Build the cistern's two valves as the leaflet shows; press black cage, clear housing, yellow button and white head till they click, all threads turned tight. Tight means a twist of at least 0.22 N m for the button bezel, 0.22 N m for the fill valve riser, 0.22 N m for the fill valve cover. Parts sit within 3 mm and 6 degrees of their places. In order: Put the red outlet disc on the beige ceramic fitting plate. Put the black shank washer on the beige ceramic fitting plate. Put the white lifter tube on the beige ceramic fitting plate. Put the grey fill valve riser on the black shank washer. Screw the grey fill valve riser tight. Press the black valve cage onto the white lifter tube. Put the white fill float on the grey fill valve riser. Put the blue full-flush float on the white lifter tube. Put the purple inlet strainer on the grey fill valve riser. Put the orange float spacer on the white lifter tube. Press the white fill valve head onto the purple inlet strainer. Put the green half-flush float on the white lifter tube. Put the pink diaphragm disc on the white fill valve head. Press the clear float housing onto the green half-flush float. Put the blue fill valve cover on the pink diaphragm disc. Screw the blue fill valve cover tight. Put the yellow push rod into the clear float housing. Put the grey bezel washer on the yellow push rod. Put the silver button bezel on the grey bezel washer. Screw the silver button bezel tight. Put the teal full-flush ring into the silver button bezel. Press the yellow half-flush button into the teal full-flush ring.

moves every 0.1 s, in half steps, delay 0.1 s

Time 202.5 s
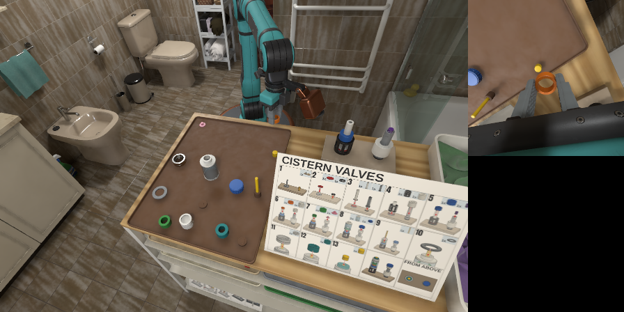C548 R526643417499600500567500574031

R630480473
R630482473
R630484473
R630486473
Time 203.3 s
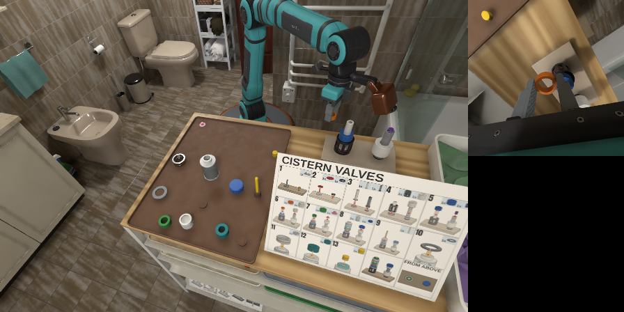C548 R570638409499600500567500574031

R561506488
R536506494
R517506499
hold
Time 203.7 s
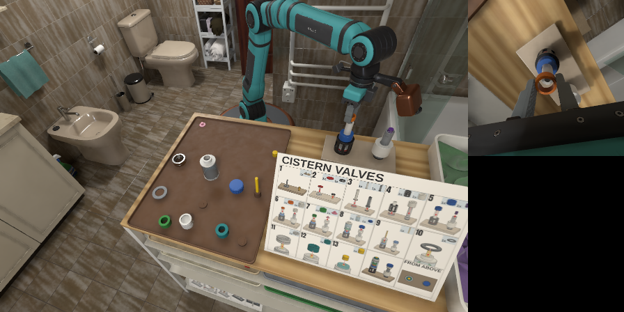C548 R580640406500600500567500574031

hold
R497496501
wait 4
R495498501
hold
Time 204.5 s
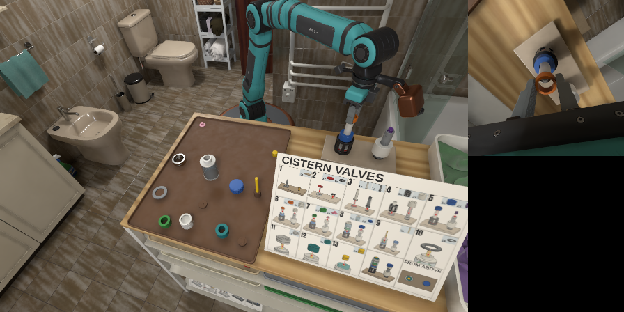C548 R581640406500600500567500574031

hold
R496496502
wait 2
R497500501
R499504502
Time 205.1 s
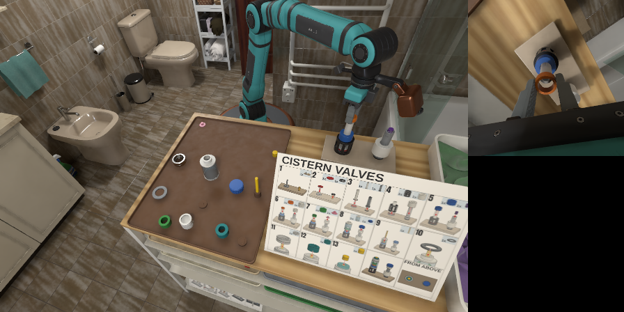C548 R580640406500600500567500574031

R499508502
R498508503
R496508502
R496508502
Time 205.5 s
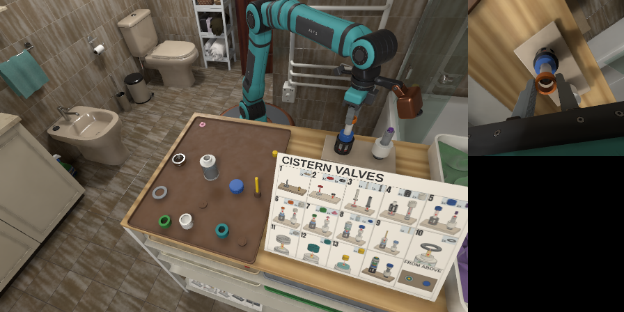C548 R580642406500600500567500574031

R497510501
R499510502
R499506502
R499502502
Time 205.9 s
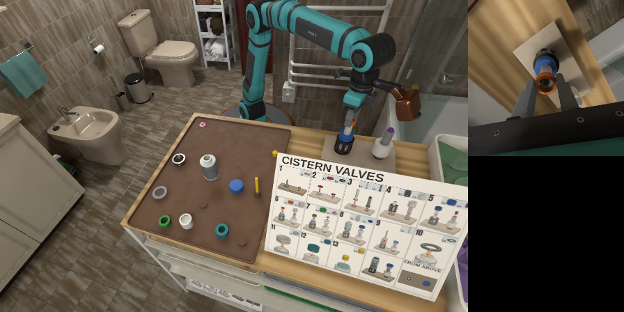C548 R580644406500600500567500574031

hold
hold
R497506501
R496516502
R498532503
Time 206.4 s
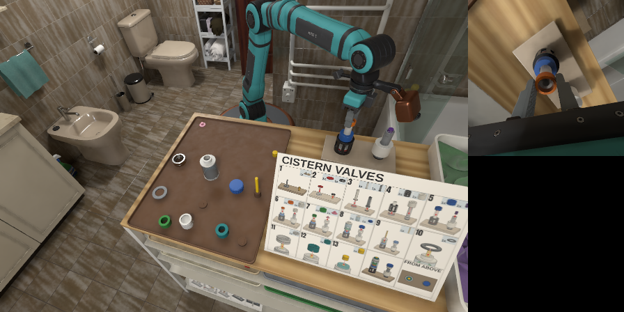C548 R580645406500600500567500574031

R498540503
R499542502
R497536501
R497526501
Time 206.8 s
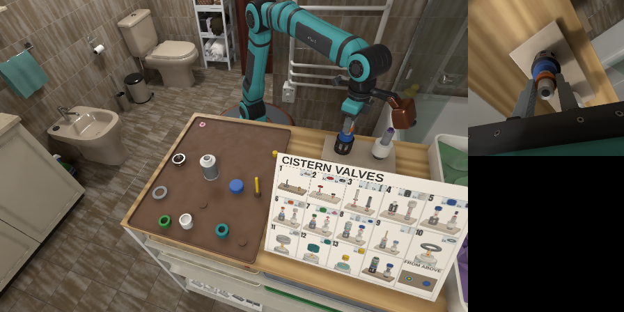C548 R580652406500600500567500574031

R499516502
hold
R499502502500500500511
hold
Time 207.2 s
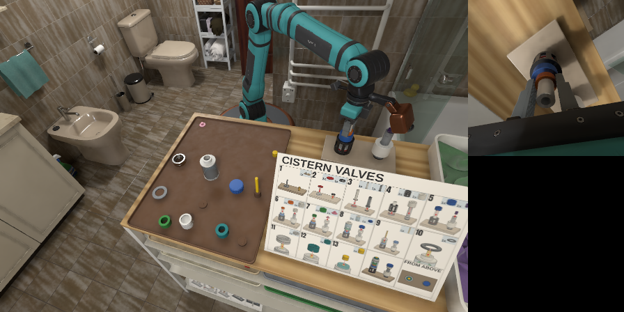C548 R580654406500600500567500574039

hold
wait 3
R496484502
R496470502
R496446502
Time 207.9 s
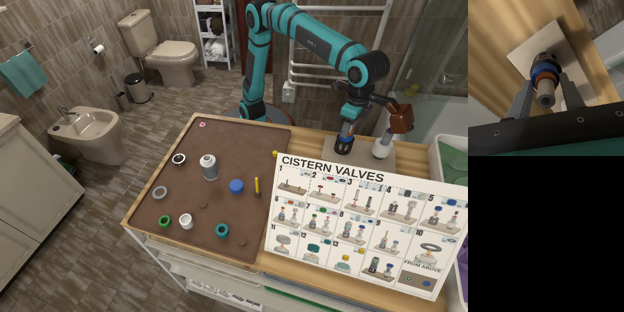C548 R580654406500600500567500574042

R496426500
R483412494
R463408487
R434414474
